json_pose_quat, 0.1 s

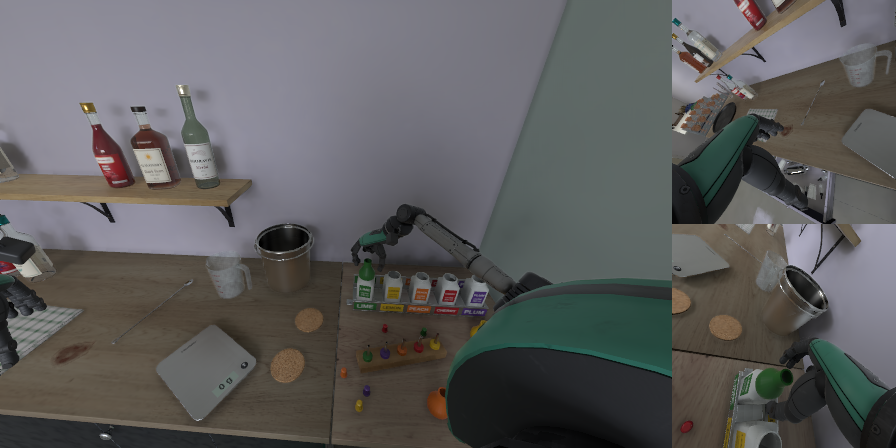R 505 -491 174, 0 -1 -100, 90 43 -1, 60, tips 15 9 124, 24 84 125, 7 85 125, -10 41 65, -22 39 59. L 571 206 322, 0 0 -100, -100 0 0, 96, tips 15 12 123, 21 -106 124, 4 -106 125, -13 -107 122, -28 -104 102. Base. Head -36 29. Camera 75 -53 656, 71 -51 -49, -58 -81 0
{"right": {"position": [0.505, -0.491, 0.174], "rotation": [0.000, -0.534, -0.845, 0.004], "gripper": 0.060, "thumb": [0.015, 0.009, 0.124], "index": [0.024, 0.084, 0.125], "middle": [0.007, 0.085, 0.125], "ring": [-0.010, 0.041, 0.065], "little": [-0.022, 0.039, 0.059]}, "left": {"position": [0.571, 0.206, 0.322], "rotation": [0.000, 0.707, -0.707, -0.001], "gripper": 0.096, "thumb": [0.015, 0.012, 0.123], "index": [0.021, -0.106, 0.124], "middle": [0.004, -0.106, 0.125], "ring": [-0.013, -0.107, 0.122], "little": [-0.028, -0.104, 0.102]}, "base": [0.000, 0.000, 0.000], "head": [-0.623, 0.504]}

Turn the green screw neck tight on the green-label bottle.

{"right": {"position": [0.506, -0.490, 0.170], "rotation": [0.000, -0.412, -0.911, 0.000], "thumb": [0.015, 0.009, 0.125], "little": [-0.021, 0.039, 0.059]}, "left": {"position": [0.571, 0.207, 0.321]}}
